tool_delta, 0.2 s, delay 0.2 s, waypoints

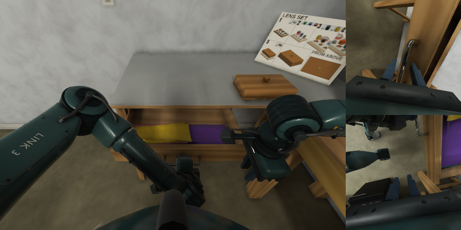R 200 385 193, 1 100 5, 0 -5 100, 22. L 33 506 282, 0 64 76, 0 -76 64, 37. Base. Head 0 43. Camera 1285, 0 68 73, 100 0 0

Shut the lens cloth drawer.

R501500499 L500500500500500500463 B500500500
